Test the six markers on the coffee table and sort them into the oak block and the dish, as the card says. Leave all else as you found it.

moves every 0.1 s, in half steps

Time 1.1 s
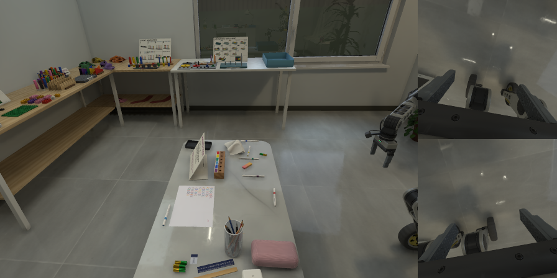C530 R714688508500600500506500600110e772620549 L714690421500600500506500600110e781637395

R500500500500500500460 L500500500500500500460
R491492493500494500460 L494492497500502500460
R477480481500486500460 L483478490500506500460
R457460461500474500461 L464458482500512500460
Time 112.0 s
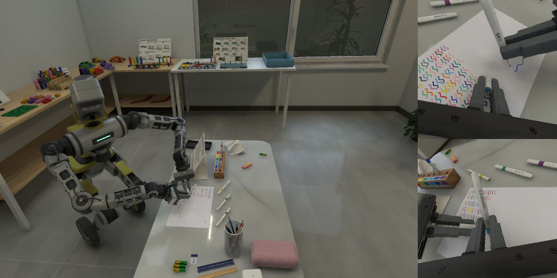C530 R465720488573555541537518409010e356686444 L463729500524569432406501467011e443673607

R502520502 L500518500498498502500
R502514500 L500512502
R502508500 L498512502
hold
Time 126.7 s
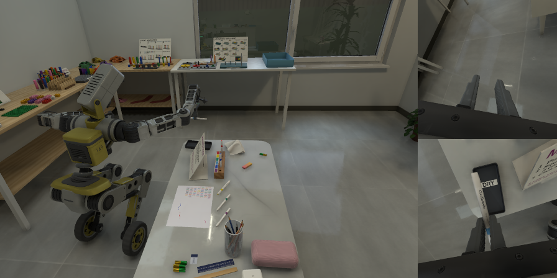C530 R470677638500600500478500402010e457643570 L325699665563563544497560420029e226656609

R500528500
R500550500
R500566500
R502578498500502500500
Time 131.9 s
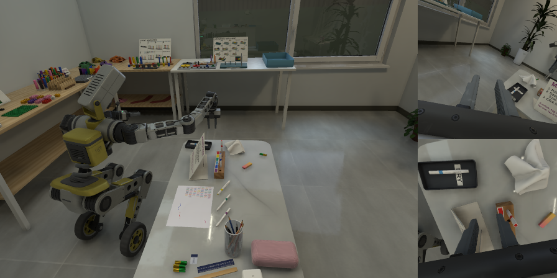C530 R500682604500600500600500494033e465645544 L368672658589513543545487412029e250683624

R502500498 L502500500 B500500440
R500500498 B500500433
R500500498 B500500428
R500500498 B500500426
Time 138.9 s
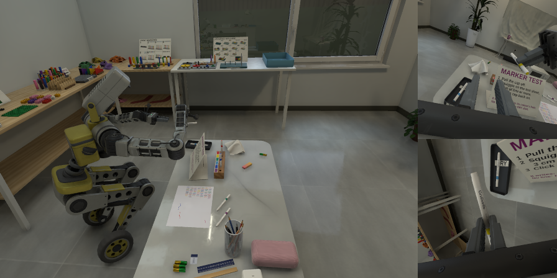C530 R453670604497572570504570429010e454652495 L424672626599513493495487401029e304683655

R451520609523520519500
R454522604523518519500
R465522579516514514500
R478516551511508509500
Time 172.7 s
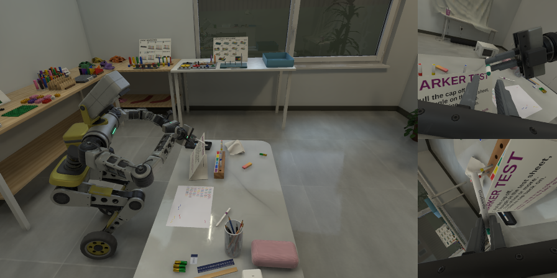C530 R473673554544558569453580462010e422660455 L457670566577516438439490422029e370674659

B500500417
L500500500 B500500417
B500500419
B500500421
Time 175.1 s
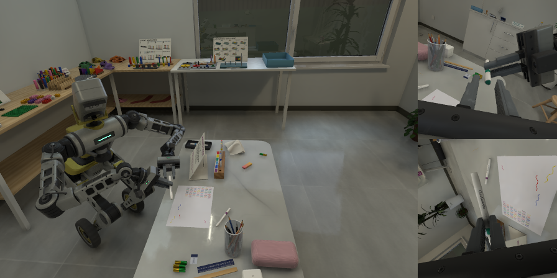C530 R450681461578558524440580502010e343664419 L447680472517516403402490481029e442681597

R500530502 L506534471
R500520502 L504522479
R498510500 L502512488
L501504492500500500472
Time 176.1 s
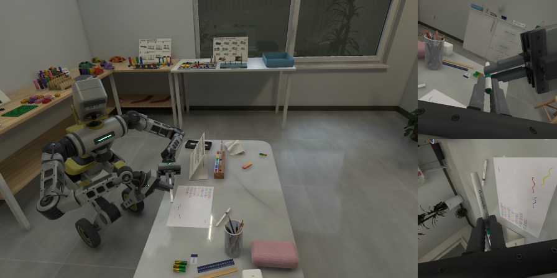C530 R450685462578558524440580502010e342666420 L448684467518516403402490481011e441685592

R504502481 L496496517
R505504471498500498500 L495498525
R507508475492496497500 L501504524504500500500
R512512480481492496500 L511516521508500499500
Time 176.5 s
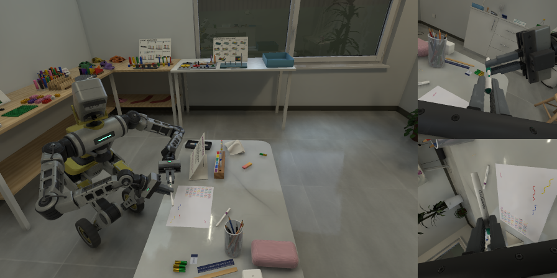C530 R451686456578558523441581497010e341666420 L448685472518518403402491481011e441683597

R521520491461484491500 L526542511518502500500
R529528505442474487500e527488509 L543566503528504501500
R533544510428468487500e534490514 L556584497534504500500
R536558512420464488500e539498519 L562594496538504499500
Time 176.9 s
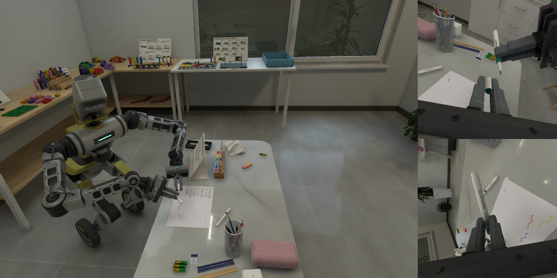C530 R458694457580559512454573449010e346665422 L458700473515538409402495482011e446674596

R536576514418462490500e541506525 L562600494540504501500
R536584514418462492500 L562602496540504501500
R532588512427466495500 L556596499536506502500
R526586511439472497500 L546586500530504500500
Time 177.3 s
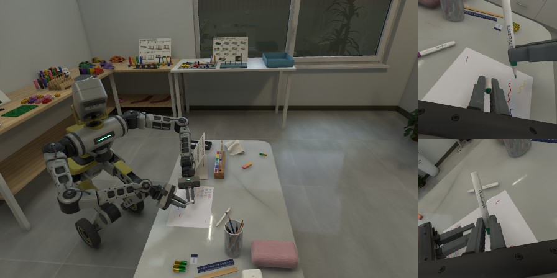C530 R465713460581558500477532408010e356668428 L471721472512561422401499485011e452663583

R517572506460482499500 L530568500520502500500
R508552503478492501500 L514552500510502501500e499512472
R504534500 L506534501
R504520500498500500500 L502516500502500500500
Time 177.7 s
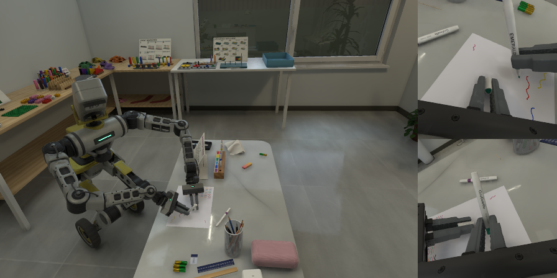C530 R467723460581558496483517403010e359673433 L474731472511566426401500486011e452664576

R502510500 L500510502
R502506500
L498512502
hold
hold
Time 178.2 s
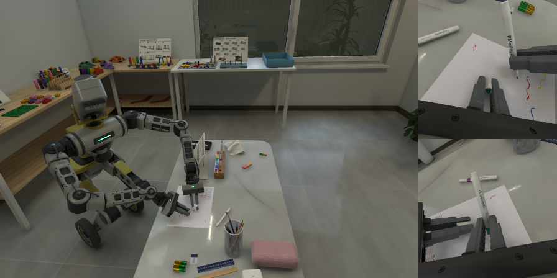C530 R468724461582558496483517403010e359674434 L474731471511566426401500486011e451665576

R494504497
R487504494
R490504487e493490489
R500504482e497486492
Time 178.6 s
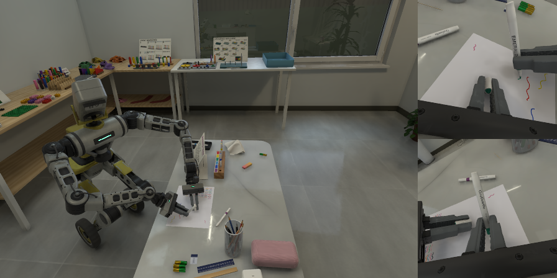C530 R466724460582558496483518403010e358673432 L474731471511566426401500486011e451665576

R505504479e498492496
R504504481
R496502484500500500500
R489502489
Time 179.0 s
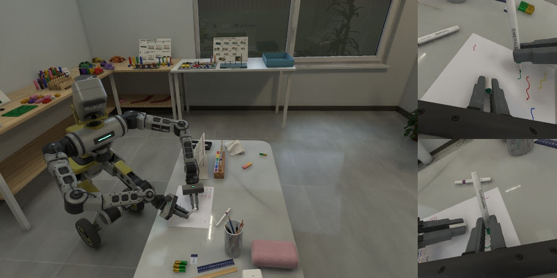C530 R466724456582558496483518403010e358672431 L474731471511566426401500486011e451665576

R485502494
R485504492
R493502489
R500502486
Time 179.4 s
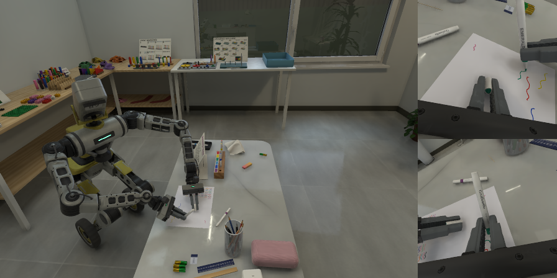C530 R464724454582558497483518403010e355672429 L474731471511566426401500486011e451665576

R506502481
R506502481
R498502486
R491502489 L498510502
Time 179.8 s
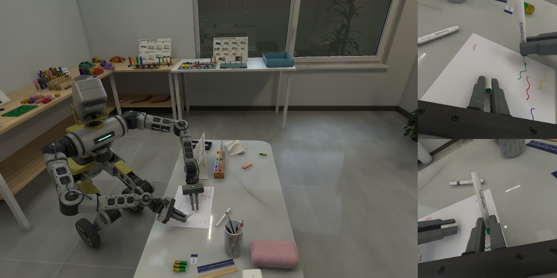C530 R464724451582558497483518403010e354671428 L474731471511566426401500486011e451665576

R489494495 L498504502
R494484501504500501500 L496492502500500500500
R495456505516506500500 L486466502494498501500
R489430507532514500500e485468480 L476436501484496500500
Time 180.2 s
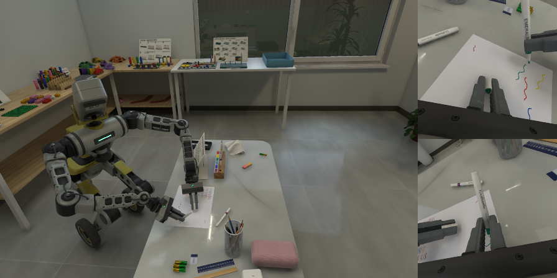C530 R462721450581558497482520404010e352669426 L473729472511566426401500485011e452663578

R481410508555526501500e477464475 L458414501474496499500
R477402511573534503500e469470474 L442400503466496500500
R475406511581536506500 L436394504462496501500
R475418511584538510500 L436394504460496499500
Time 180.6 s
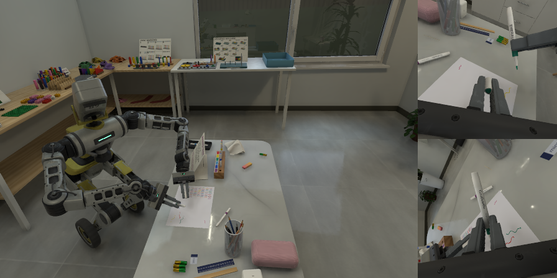C530 R457699452580559508460564434010e346663421 L461707473514547413402496482011e449667591

R475432511584538512500 L436398504460496499500
R475450511578536515500 L440406503462496501500
R479466513562528512500 L453426498468496500500
R484478516544520511500e492500497 L469450494476498501500
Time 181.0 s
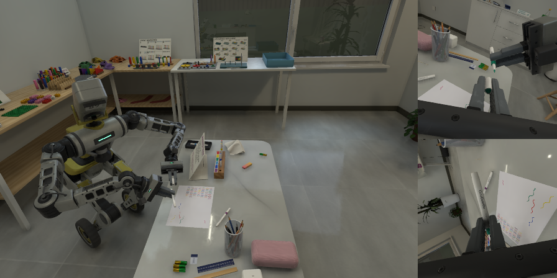C530 R452688454579558520444581485010e341663419 L450688473517524404402492481011e443680598

R492490513525512505500e494496497 L485474490
R495494511508504501500e498496498 L493492491494500501500
Re500502500 L499500494
R500498502
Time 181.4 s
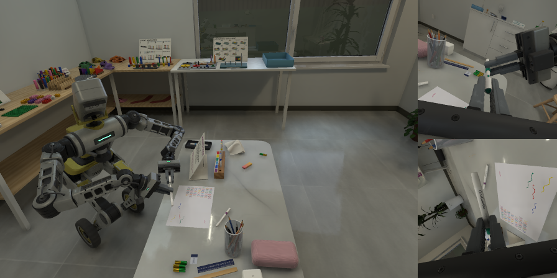C530 R450686457578558523440580502010e341663418 L447684471518515403402490481011e441683596

R500500500500500500500
R500500500
hold
R500500502 L500502496
R501500506 L501502494
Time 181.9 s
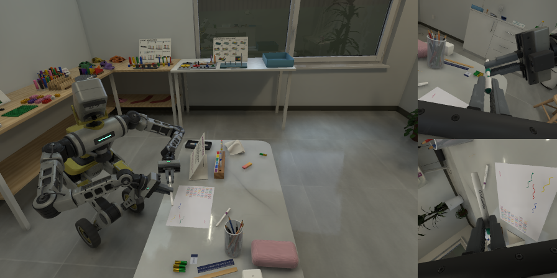C530 R450686457578558523440580502010e341663418 L447684471518515403402490481011e441683596

R499498512 L501502490
R498498514 L502502486
R496498517500502500500 L504504483
R496498517 L502504484
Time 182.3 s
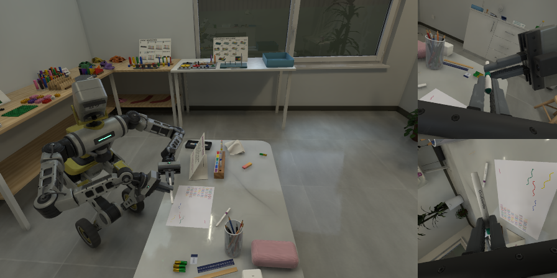C530 R450685460578558523440580502010e341663419 L448684468518515403402490481011e442684593

R498498516 L502504486
R498498514 L502502488
R498496520 L502502488
R497496523 L502502486
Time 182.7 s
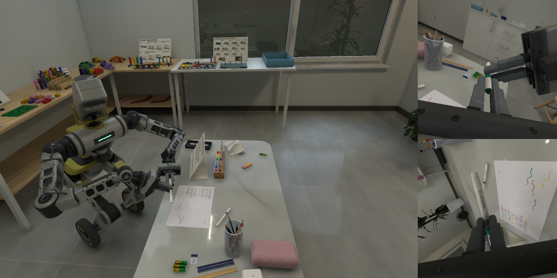C530 R450685461579558520440580503010e342663419 L448685466517515403402490481011e442685592

hold
L501502490502498498500
R500498518 L500500498
R501498510 L500500502
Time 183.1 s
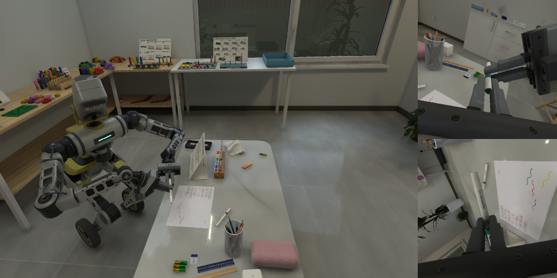C530 R450685461579558520440580503010e342663419 L448685466518516403402491480011e442685592

R500498504 L500500500
R500500502
L500500500
hold
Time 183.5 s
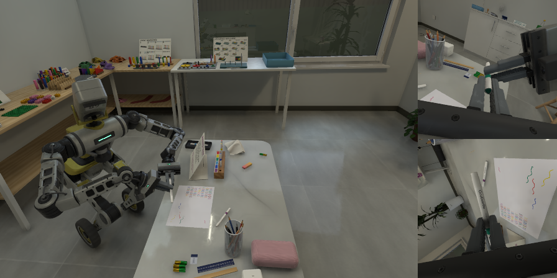C530 R450685461579558523440580502010e342663419 L448684467518516403402491480011e442685592

R500500502500500500519
hold
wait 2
R498498498
R489492495
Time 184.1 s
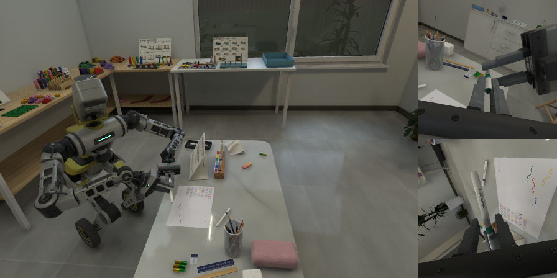C530 R450685462578558523440580502029e342663419 L448684467518516403402491480011e442685592

R481484492 L500498502
R471478492 L506484515504500501500
R465474490 L514468535508500503500
R473480493 L525444559515500504500
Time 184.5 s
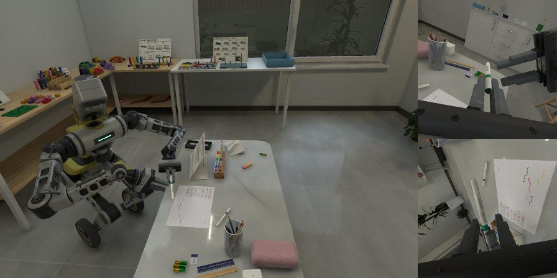C530 R444680460579558522440580502029e336661417 L449681471518519403403491480011e444679595

R488492498 L536428578521500505500
R496498500 L541422588523500507500
R498500498 L541426588525500507500
L541428586525498507500
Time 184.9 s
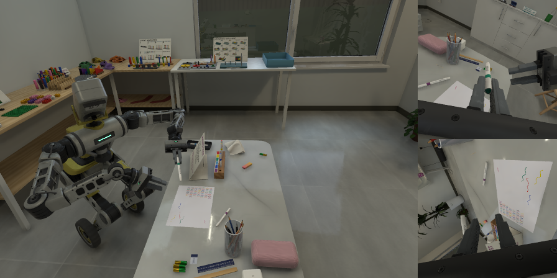C530 R442679459579558523440580502029e335661416 L458665489518535408403490478011e445655611

R500500500 L546430593527498509500
L549432601529500508500
L549440603531500508500
L551450601531500510500
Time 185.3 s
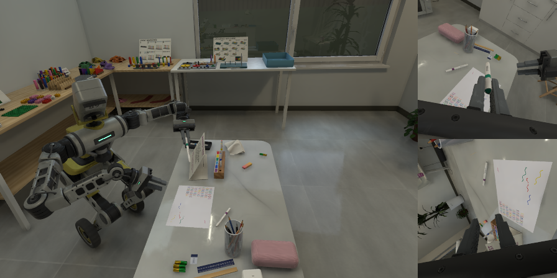C530 R442679459579558523440580502029e335661416 L468651510516555418404489474011e440647619

L552464598531498510500
L552476592531498508500e500480498
L551488588531498508500
L551500584533496508500
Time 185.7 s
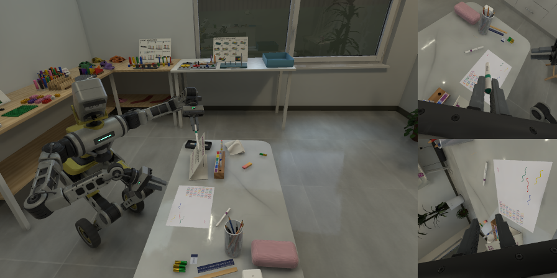C530 R442679459579558523440580502029e335661416 L479645530512573433405488471011e439643619

L552516582533496508500
L552526580533498508500
L554540576535496508500
L553550572535496506500
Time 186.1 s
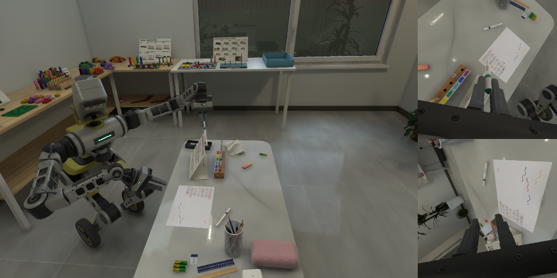C530 R442679459579558523440580502029e335661416 L490650548508588452407490466011e442641616

L551564568535496506500
L550576564533496508500
L550586558533496506500e512502482
L549594554533496506500
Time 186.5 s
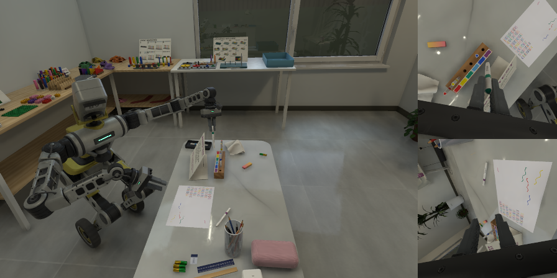C530 R442679459579558523440580502029e335661416 L499663560505596472408494462011e444642612

L548604548531496504500
L546610545531496504500
L534590534525498503500
L523560521516498502500
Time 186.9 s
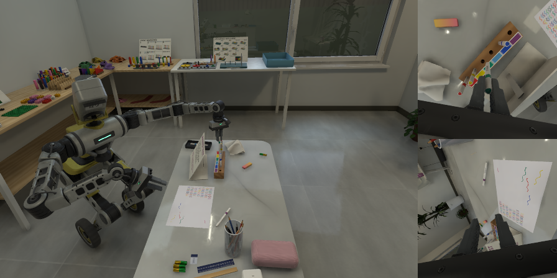C530 R442679459578558523440580502029e335661416 L510687571501600496409499459011e447646607

L511530511
L504510503502500500500
hold
hold
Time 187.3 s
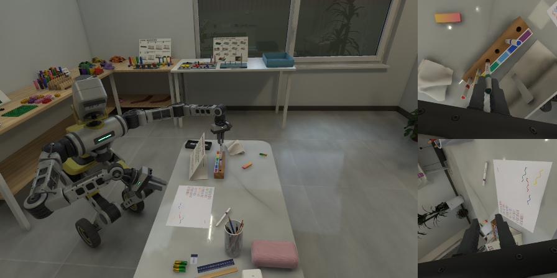C530 R442679459579558523440580502029e335661416 L511691573500600500409500458011e448647605

L500504498
L500506498
L500510500498500500500
L500514500
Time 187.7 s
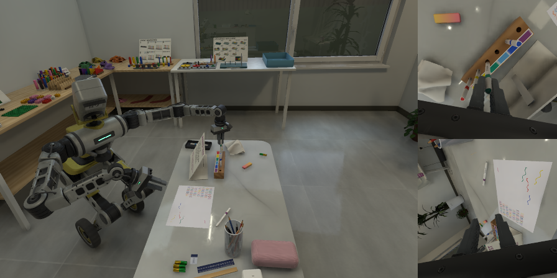C530 R442679459579558523440580502029e335661416 L511692572500600499409500458011e447648605

L500514500
L500512500
L500512500
L500512500
